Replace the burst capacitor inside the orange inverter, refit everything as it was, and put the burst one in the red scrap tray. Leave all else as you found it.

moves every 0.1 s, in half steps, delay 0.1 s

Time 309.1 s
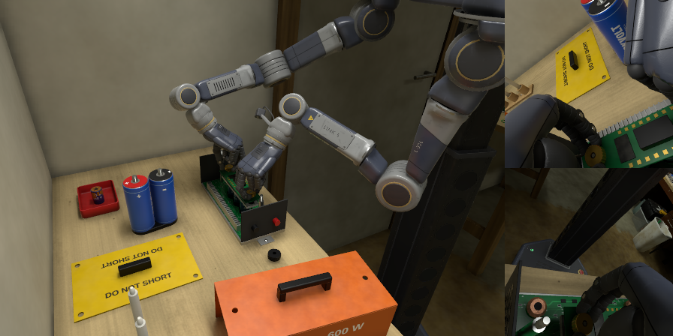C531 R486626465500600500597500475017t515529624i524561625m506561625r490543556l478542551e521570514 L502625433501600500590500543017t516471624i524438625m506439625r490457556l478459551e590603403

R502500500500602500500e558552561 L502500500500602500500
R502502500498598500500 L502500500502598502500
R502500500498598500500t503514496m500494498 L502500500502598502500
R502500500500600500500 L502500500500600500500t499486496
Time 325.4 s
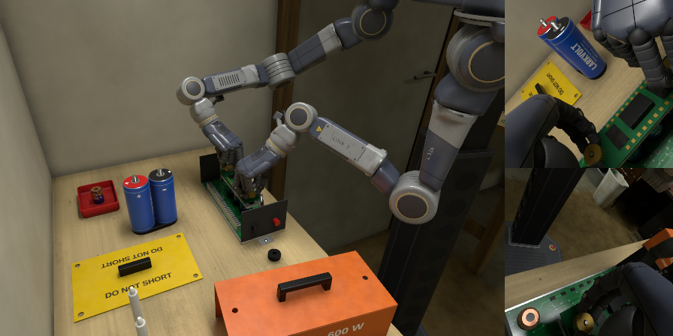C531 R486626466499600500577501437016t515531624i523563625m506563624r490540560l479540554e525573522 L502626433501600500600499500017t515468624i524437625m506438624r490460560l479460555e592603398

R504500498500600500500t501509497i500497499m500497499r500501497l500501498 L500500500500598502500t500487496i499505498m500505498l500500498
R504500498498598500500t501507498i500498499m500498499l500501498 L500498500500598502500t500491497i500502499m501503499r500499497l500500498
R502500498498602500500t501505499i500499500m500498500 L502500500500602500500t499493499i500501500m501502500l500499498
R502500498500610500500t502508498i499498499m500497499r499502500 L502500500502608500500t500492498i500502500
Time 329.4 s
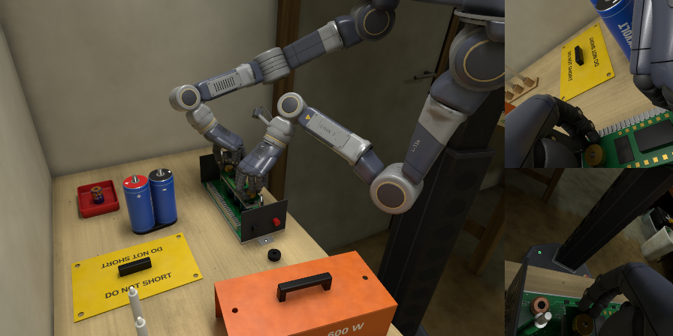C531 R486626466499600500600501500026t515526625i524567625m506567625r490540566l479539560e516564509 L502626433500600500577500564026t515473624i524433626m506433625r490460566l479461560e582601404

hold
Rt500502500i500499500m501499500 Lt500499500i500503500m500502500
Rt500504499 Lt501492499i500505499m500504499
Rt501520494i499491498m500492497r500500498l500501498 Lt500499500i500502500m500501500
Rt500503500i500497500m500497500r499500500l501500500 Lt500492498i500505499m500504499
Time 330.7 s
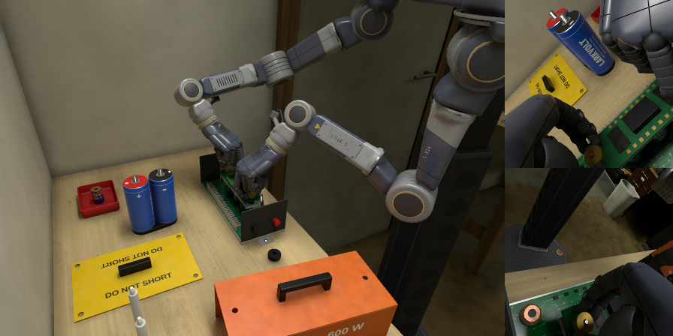C531 R486626466500600500583500444016t515532624i523563624m507563624r490540560l479540555e525573522 L502626433501600500600499510017t515469624i524438625m506438625r491460560l479460554e592603398

R504500498500598500500t502515495i499494498m500494498l500501498 L502500498502598502500t500492498i499504498m500502499r500499497l500499498
R504500498498598500500t502510497i499497499m500496499r500501498l500501498 L502500500502600502500t500494499i499503499m500501500r500499498
R504500498498604500500t501508498i499498499m500498499 L502500500500604502500r500499499l500499499
R504500498500610500500t501509497m500497499r500501499l500501499e601562511 L502500500500608500500t501490497i499505499m500503499r500498499
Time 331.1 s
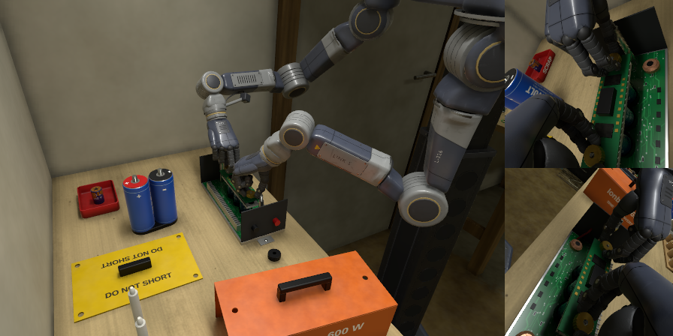C531 R486626466500600500532500405017t515531624i524563625m506564624r490541558l479540552e538582530 L502626433501600500585499448018t515470624i524437625m506437625r490459557l479459552e591603397

R504500498500614500500t502515496i499494499m500494498 L502500500502612500500t501488496i499506498m500504498e410482484
R502500498500616500500t503523492i499490497m500490496r499502499 L502500500502616500500t501488497l500499499
R502500496500616502500t504526490i498488496m499488495 L502500500502618500500t501487497m500504499r499499499
R502498498500618502500t504525490 L502500500502618500500t502483495i499509498m500506498
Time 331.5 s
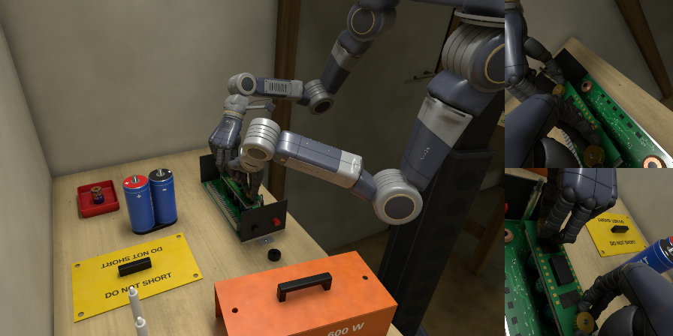C531 R486626466501600500441501419017t515532624i524563625m506564624r490543556l478541551e565598523 L502626433501600499506499400018t515470624i523438625m506437624r490457556l478458551e568597394

R502498498500614502500t504524491i498490497m500490496 L502500500502612500500t502482494
R500498498500606502500t503522492m500490497 L502500500500604500500t502484495i499508498
R500498500500580502500i499491497m500491497 L502500500500578500500t501486496i499507498m500505498
R500498500500540502500t502519494i499492498m500492498 L502500500502536500500t501491498i499505499m500503500
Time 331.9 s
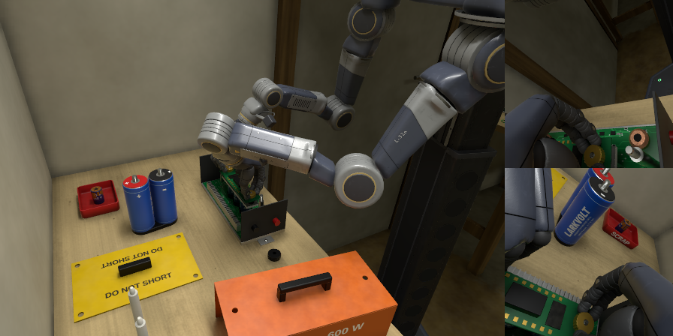C531 R486626465501600500402501480016t515532624i523563625m506563624r490543556l478541551e572602514 L502626433500600500437500422017t515470624i524438625m506437625r490457556l478458551e553588394

Rt502516495i499494498m500494498 Lt500494499i499504499m500502500
Rt502514496i499495499m500495498 Lt500495499i499503499m500501500r500500501l501501501
R500498500t501511497i499496499m500497498l500501499 L502500500t500496499m500500499r500501502l501501502
R500498500500498500500t501506499i500498500m500498500 Lt500498500i500501500m500501500r500500501l500500501
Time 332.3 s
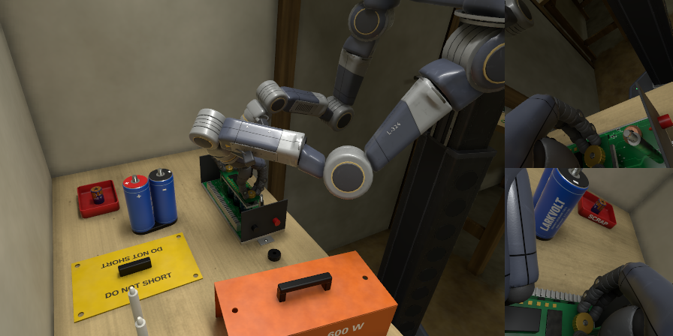C531 R486626465500600500400500497017t515531624i523563625m506563625r490543556l478541551e570602513 L502626433501600501426501433019t515471624i523438626m506437625r490457556l478458551e550585395

R500498500500494500500t500501500i500499500m500499500l500499500 L502500500498496500500t500499500i501500500m500501500r500500499l500499499
R502500500500470500500t500499500i500501500m500501500l500499501 L502500500498470500500t500501500i500499500m500499500
R502500500500432500500t500498500i500503500m500503500e508498519 L502500500500432502500t500502500i500497500m500497500l500500499
R502500500500406500500i500503500m500504500 L502500500500406502500t500503500i499496500m500496500
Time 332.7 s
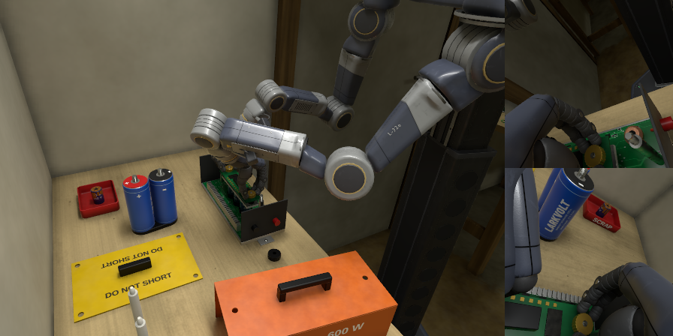C531 R486626465501600500402501480020t515529625i524564625m506564625r490543556l478541551e572602514 L502626433501600500438500422021t515472625i524436626m506436625r490458556l478458551e555590394

R502498502500394502500m500502500 L504500500500394500500
R502498502500388500500t500500499i500500499 L502500500500388500500t500501500i500498500r500501502l500500501
R502500502500384500500t500499500i500500499r500498502l501499502 L502500500500386500500r500502506l501502505
R502500500498384500500i500501500r500499503l501499504 L502498500500386500500l501501503
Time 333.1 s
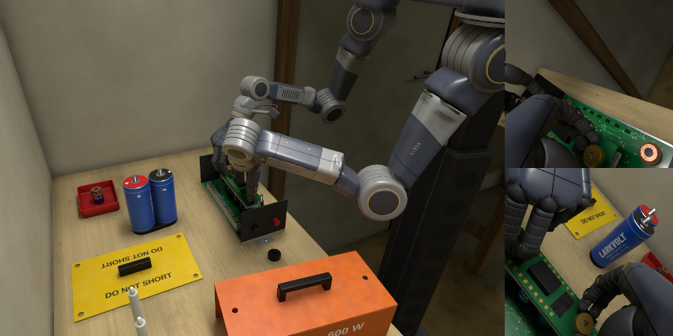C531 R486626466500600501447501415024t516528624i524566625m506567625r490543556l477541552e558595528 L502626433500600500515500401027t515474625i523432626m506433625r490458557l478458552e576600395

R502498500498388498500m500501500r501497504l501499503 L502498500500388500500l501502505
R502496498500390498500i500501501r500499506l501498503 L502498500500390500500r500500502l500500503
R502496498500396500500r500500504l501498503e398432485 L502498500500396500500r500500502l500500502
R502496498498402500500r500500504 L502500500498402502500r500500502l500500502
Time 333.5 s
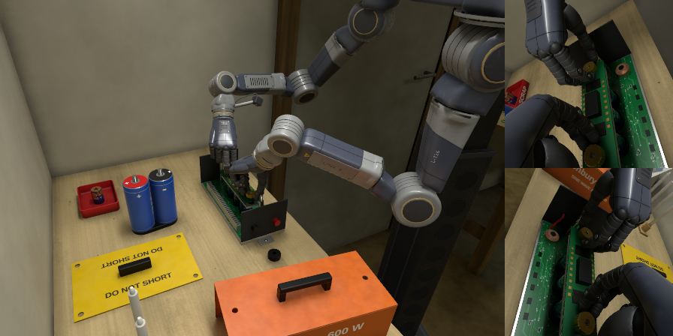C531 R486626466500600501529501404026t515526625i524567625m506568625r490540562l478539556e536581530 L502626433501600500584499446027t515474625i524432626m506432625r490460563l478460557e592603397

R502498498500404500500l501500502 L502500502498406500500r500500502
R502498498500404500500r500500502 L502498502500406500500r500500502
R502498500500400500500l500501501 L502498500500400500500r500500502
R502500500500394500500r500500501e445446425 L502500500498392500500l501501501
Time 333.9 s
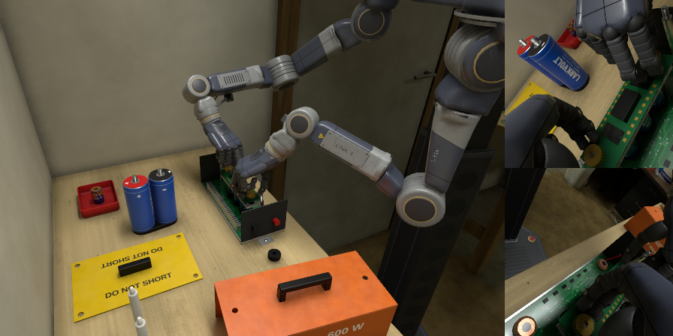C531 R486626466500600500586500449026t515526625i524567625m506568625r490540565l479538558e521569518 L502626433501600501599499515027t515474625i524432626m506432625r490460565l478460559e589603399

R502498498500406500500l500501501 L500498500498404500500
R500498500500450500500l500500501 L500498500498448500500
R502498500500486500500 L502498500500484500500
R504498500
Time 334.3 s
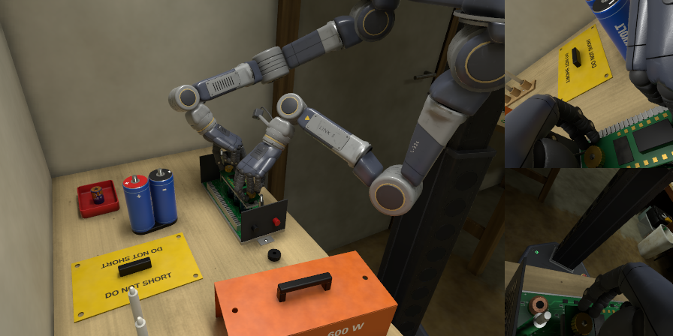C531 R486626466501600500600499499026t515526625i524567625m506568625r490540566l479539559e516563509 L502626433500600500577500564027t515474625i524432626m506432625r490460566l479461560e580601403

hold
Rt500502500i500498500m500498500 Lt500497499i500502499m500501499
Rt501512497i499494499m500495499r500500499l500500499 Lt502481495i499510497m500508497r500500498l500500499
Rt500502500i500498500m500499500r499500500l501500500 Lt500497500i500502500m500502500r501500500l500499500
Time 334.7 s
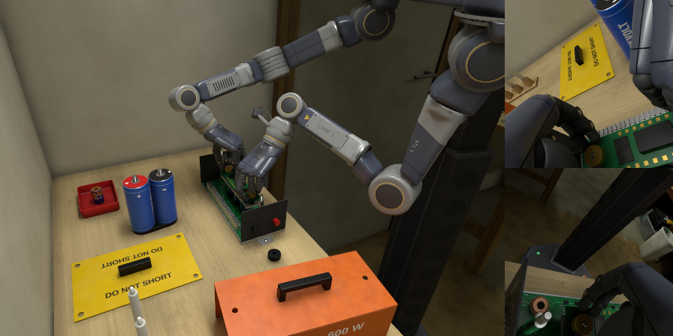C531 R486626466500600500600500500025t515527625i524567625m506567625r490540566l478539560e516563509 L502626433500600500577500564026t515474624i524433625m506433625r490460566l479461560e580601403

Rt500509498i500496499m500497499r500500499 Lt502479493i499509497m500508497r500500499l500500499
Rt502524491i499489496m500491496r500500497l500501498 Lt505463482i498517494m499515493r500500497l501500497
Rt504535484i498483494m500485493l501500497 Lt505459479i497519493m499517492l501500497
R504498500500518502500t504532486i498486495m500488495r500500497l501500497 L502498498500518500500t505462481r500500497
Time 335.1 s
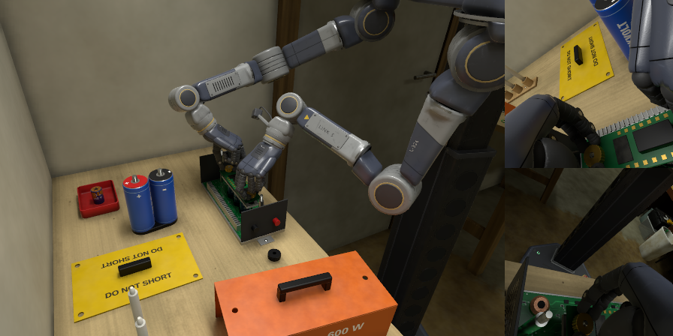C531 R486626466500600500600500499018t515530624i524563625m506563624r490540565l479539559e516563509 L502626434500600500577500564017t515469623i524437624m506437624r490460564l479461558e580601403

R506500499500562502500t504530487m499488495r500500497l501501498 L502500496500564500500t504465484i497517494r500500497l500500498
R506500499500598500500t504527490i497488496m499488496l500500498e538538569 L504500496500598500500t503470487i499515495m501513495l500500498
R506498499500606500500t504523492i498490497m499491497r500500497l500500498 L504500498500604500500t502475491i500511497m501509497r500500497l500500498
R506500499498602500500t503518494i498493498m500494498l500500498 L502500498500602502500t501483494i499507497m501505498r500499497l500499498
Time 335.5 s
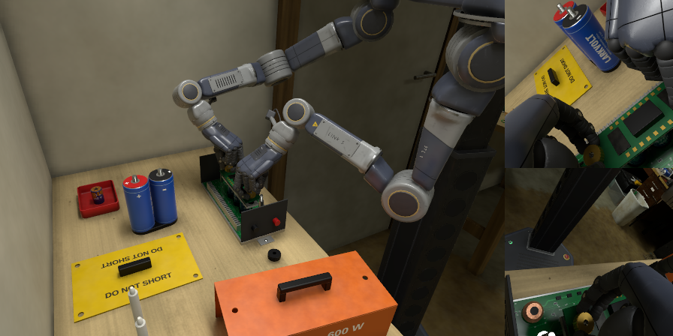C531 R486626466499600500587501450016t515531624i524562625m506563624r490540561l479540555e523571522 L502626434501600500598499518016t516468624i524437625m505437624r490460560l479461555e591603398

R504500498498598500500t502513496i499495499m500496499r500501497l500501498 L502500498502600502500t500489497i499505499m500503499l500499498
R504500498500598500500t502510497i499497499m501498499l500501498 L502500498502598502500t500492498i499503499m500502499r500499498l500499498
R504500498500602500500t502508498i500498499m501499499r500501498l500501498e589558534 L500500500500602500500t500494498l500499498
R504500498498608500500t502507498r500501498 L500500500500606500500t500492498r499499499e439490488
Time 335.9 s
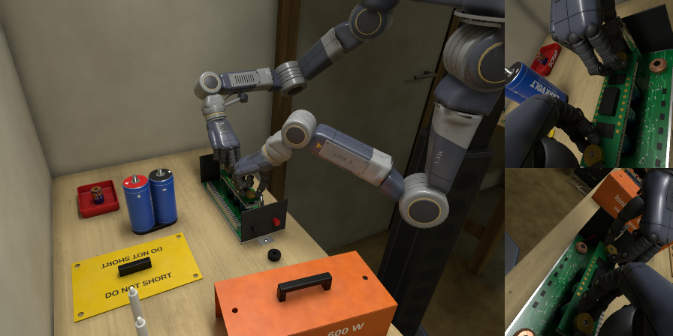C531 R486626466500600501530501405018t515531624i524563625m506564624r490541558l478541552e541584531 L502626433501600500584499446018t515469624i524437625m506436624r490459557l478459552e589603396

R504500498498612500500t502512497i499495499m500496499l500501499 L502500500502612500500t501487496i499506498m500504498l500499499
R504500498500614500500t503519494i498492498m499492498r499502500 L502500498502616500500t501479493i499508498m500507498r499498499
R502500498500616500500t504526490i498488496m499488495r499501500 L502500500502616500500t502477492i498510497m500508497
R502500498500618502500t504524491m499489496 L502500500502616500500t502476491m500509497
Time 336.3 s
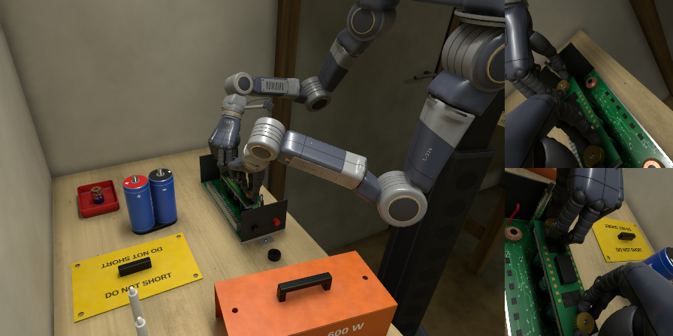C531 R486626466501600500449501414017t515532624i523563625m506564624r490542556l478542551e563597526 L502626433501600499515499401017t515469624i524437625m506437624r490458556l478458551e570598393

R502498498500616502500t504522492m500490496 L502500500502614500500t502478492m500508497
R502498498500610502500t503521493i498490497m500491497r500501499 L502500502500608500500t501479493i499509497
R500498500500594502500t503519493i498491497m500492497 L502500502500594500500t501480493m500507497
R500498500500556502500t502518494i499492498m500494498 L502500502502554500500t501481494
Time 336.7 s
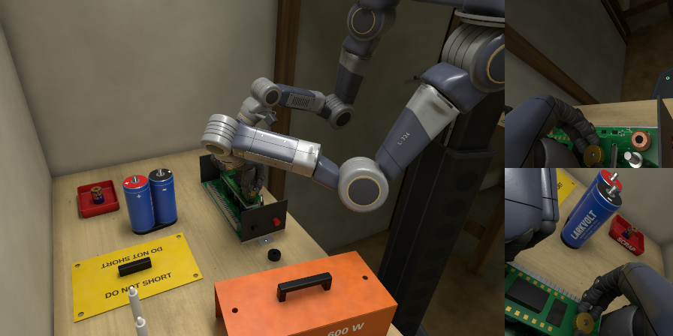C531 R486626465501600500402501481016t515531624i524563625m506563624r490543556l478542551e571602513 L502626433500600500437500423017t515469624i523438625m506437624r490457556l478458551e551586393

R500498500500520502500t502515495i499493498m500495498 L502500502500518500500t501483495i499507498m500506498
Rt502514496i499494499 Lt501484495i499506498m500505498
Rt502513497i499495499m500496499 Lt501485495
Rt501509498i499496499m500497499 L504500502500498502500t500490497i499504499m500503499
